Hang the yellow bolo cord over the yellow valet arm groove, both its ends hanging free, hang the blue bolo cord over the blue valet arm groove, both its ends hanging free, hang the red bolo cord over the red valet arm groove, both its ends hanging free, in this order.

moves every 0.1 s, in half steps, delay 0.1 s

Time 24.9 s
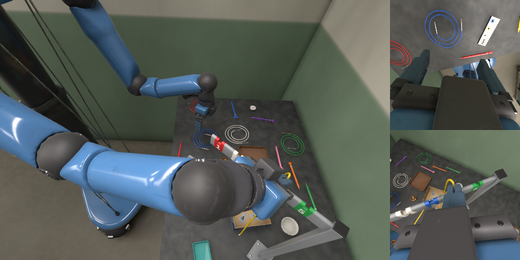C553 R548596285574560529550478416002e437592297 L516681393500600500451500413094e442645415

hold
hold
hold
hold
hold
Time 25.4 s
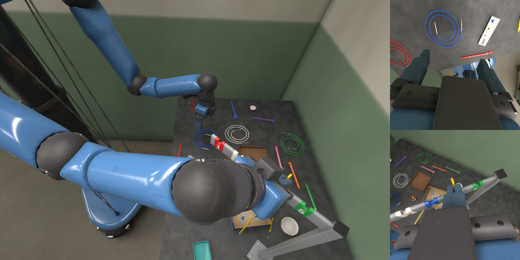C553 R548596285574560529550478416002e437592297 L516681393500600500451500413094e442645415

hold
hold
hold
hold
R492512500
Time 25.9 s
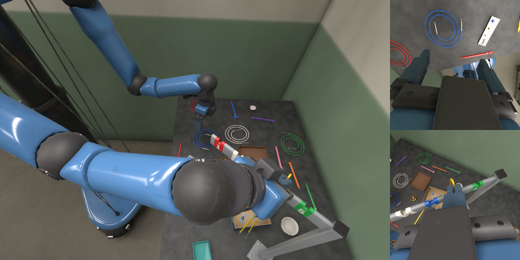C553 R548596285574560529550478416002e437592297 L516681393500600500451500413094e442645415

R482524498497500500500
R478532491
R481530483
R489526480
R499518479
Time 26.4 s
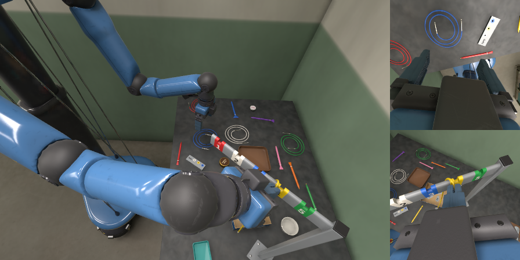C553 R544603282574561528550477416002e433599296 L516681393500600500451500413094e442645415

R510514476
R516512476
R516514479
R512514483
R506516492
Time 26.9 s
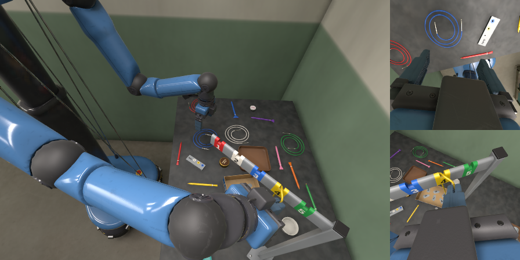C553 R547608276574561528550478416002e434593293 L516681393500600500451500413094e442645415

R500522497500500500500
R493524507
R488520514
R493512513
hold
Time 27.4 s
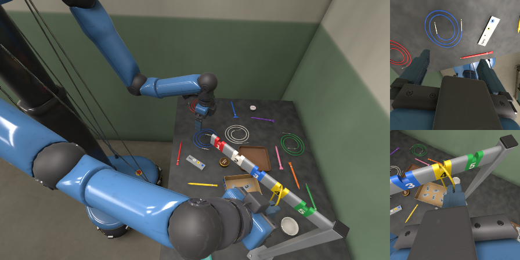C553 R546613277574561528550478416002e433598295 L516681393500600500451500413094e442645415

hold
hold
hold
hold
R499498501500500500520
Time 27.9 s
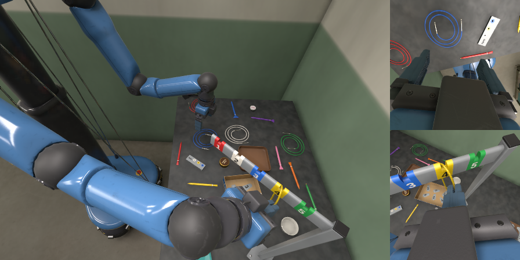C553 R546613277574561528550478416002e433598295 L516681393500600500451500413094e442645415

hold
R500500500
hold
hold
hold
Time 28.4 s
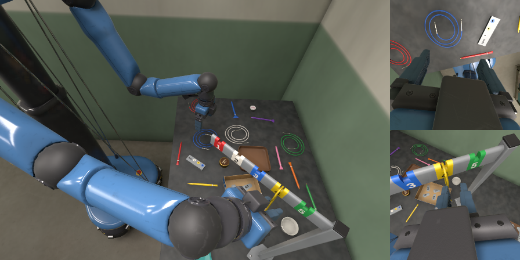C553 R546613277574561528550478416022e433598295 L516681393500600500451500413094e442645415

R496496498
R493486496
R486474488
R478456480
R469442474500500500522
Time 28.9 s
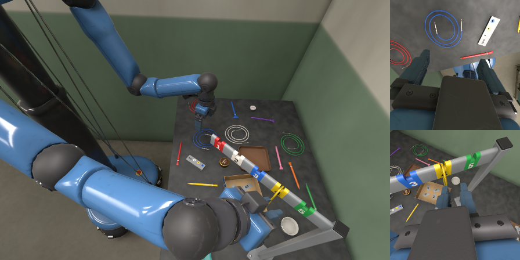C553 R543607275574561528550478416022e432598293 L516681393500600500451500413094e442645415

R467436471
R471444475
R481460483
R489478491
hold
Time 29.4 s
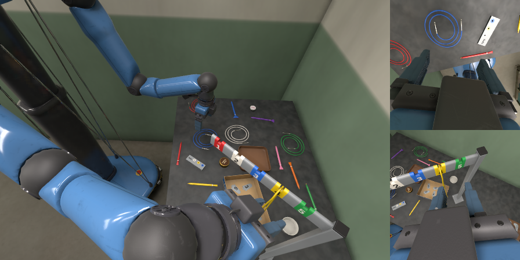C553 R536595269574561528550478416044e431595288 L516681393500600500451500413094e442645415

hold
hold
hold
hold
hold
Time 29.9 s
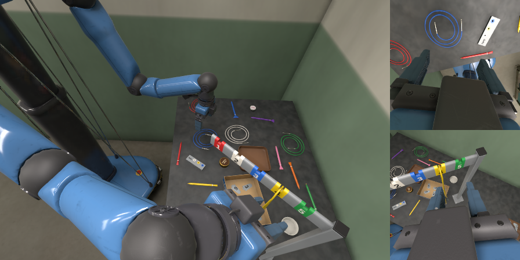C553 R536595269574561528550478416044e431595288 L516681393500600500451500413094e442645415

hold
hold
hold
hold
hold
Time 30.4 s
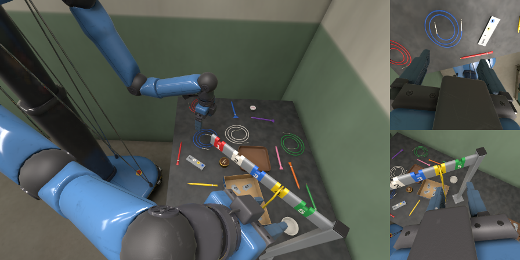C553 R537595269574561528550478416044e431595288 L516681393500600500451500413094e442645415

hold
hold
hold
hold
hold
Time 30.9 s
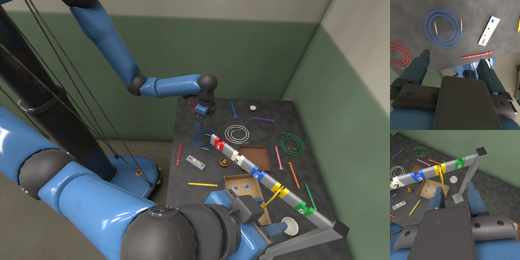C553 R537595269574561528550478416044e431595288 L516681393500600500451500413094e442645415

hold
hold
hold
L501504499500504500460
L504510499499512499460
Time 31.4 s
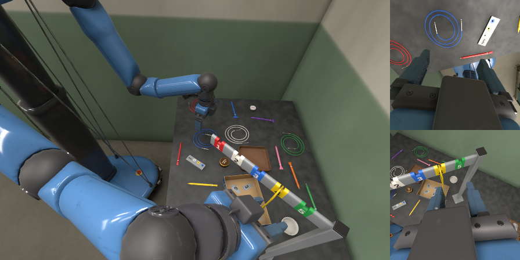C553 R536595269574561528550478416044e431595288 L516681392500600500450500414094e443645415

L508518500499520496460
L511526500500528494500
L514532497499534493460
L516534496499536493470
L514536497499536493500
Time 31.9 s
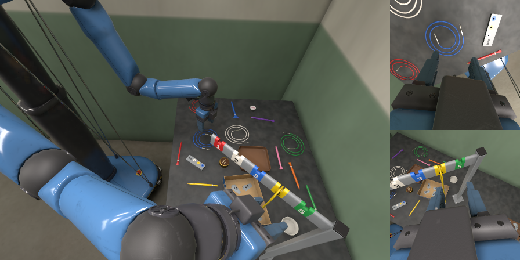C553 R536595269574561528550478416044e431595288 L519689392505600498428502431045e441646416

L514534497500536492500
L514534497500536492500
L516534496502536493500
L517534498502534493500
L516532499500534492500
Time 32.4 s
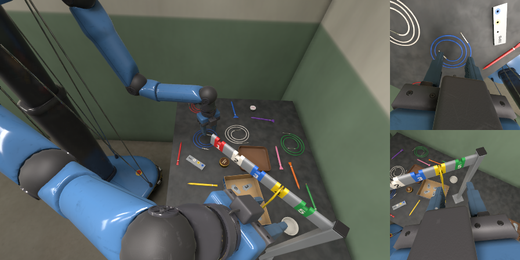C553 R536595269574561528550478416044e431595288 L524700391511599496408509463044e441646416

L513532499503536492500
L511528497504536493500
L510520496503536497500
L507512499503536500500
L504506502503536500500
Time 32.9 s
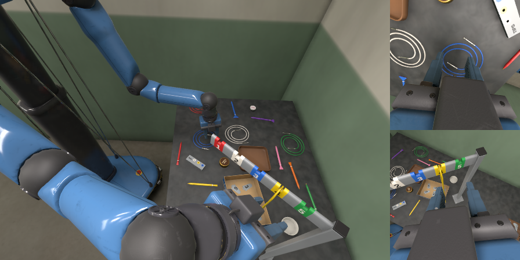C553 R536595269574561528550478416044e431595288 L527706391513599495401512498044e443645416

L501502501504536502500
L501502501506536503500
L501502501504536504500
L500500500503536503500
L500500500503536503500
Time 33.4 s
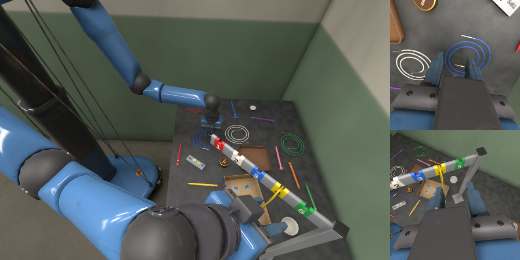C553 R537595269574561528550478416044e431595288 L527707391508600495406509533044e445644415

L501502501504536504500
L503502500503536503500
L501502501504536502500
L501502501504536502500
L501502499503536503500
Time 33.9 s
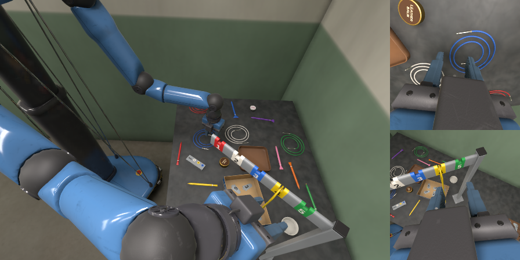C553 R537595269574561528550478416044e431595288 L528708391504600496421506561044e449643414

L501502499503536503500
L503502497504536502500
L502502496504536502500
L503502494504534502500
L500504494503530503500
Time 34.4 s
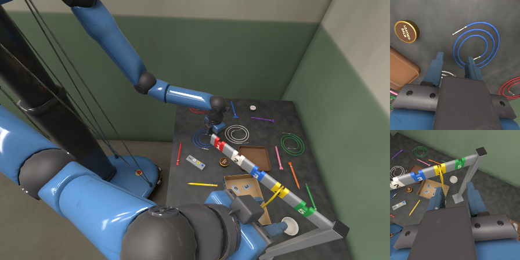C553 R537595269574561528550478416044e431595288 L529708390501600499447501585044e452641413

L500502494501522501500
L500500497500514500500
L501498499500506500500
L500498500
hold
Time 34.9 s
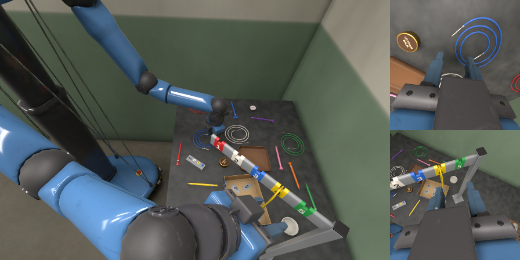C553 R537595269574561528550478416044e431595288 L529709389500600500457500590044e453640412

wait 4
L499500499
hold
hold
hold
L501520499500502500470
L506542494
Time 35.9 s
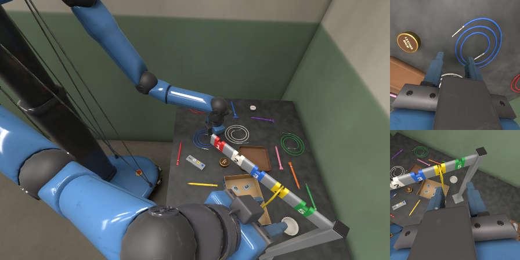C553 R536595269574561528550478416044e431595288 L529709389500600500457500590044e453640412

L507550493
L507550493501500499500
L504544496
L500536500
L499526501
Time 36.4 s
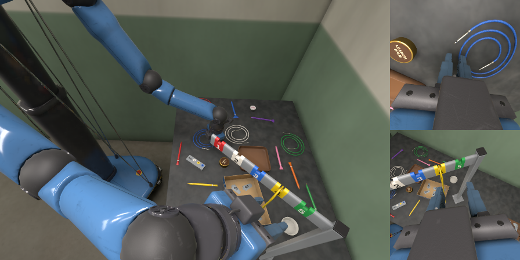C553 R537595269574561528550478416044e431595288 L530723387500600501458499591014e459636410

L499520501
L500514500
L501512499
L502508496
L504502493
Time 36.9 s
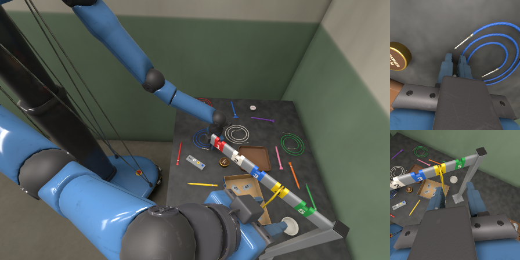C553 R536595269574561528550478416044e431595288 L531727387500600501458500591014e462634409

L504502490
L504502490
L502496493
L499488499
L494490511
